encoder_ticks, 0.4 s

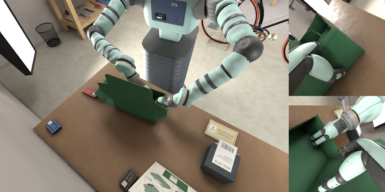R joints 70 31 -62 88 88 -62 -11, 514 41 113, 26 -1 -97, 3 100 0, 55, tips 13 -7 104, 13 85 105, 5 36 63. L joints 88 52 -116 90 -27 26 76, 471 130 16, 8 -6 -99, 4 100 -5, 3, tips 13 -32 103, 18 -47 103, 4 -48 102. Torso joints 247. Base. Camera 878 252 761, -49 -27 -83, -42 90 -5
2844,2399,1339,3049,3046,1346,1927,55,13,-7,104,13,85,105,5,36,63,3046,2636,732,3069,1736,2341,2914,3,13,-32,103,18,-47,103,4,-48,102,247,0,0,2048

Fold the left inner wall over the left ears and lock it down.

2885,2215,1330,2804,3082,1365,1859,55,13,-7,104,13,85,105,5,36,63,3025,2624,742,3047,1735,2348,2898,0,16,-58,90,17,-33,97,4,-43,101,246,0,0,2048
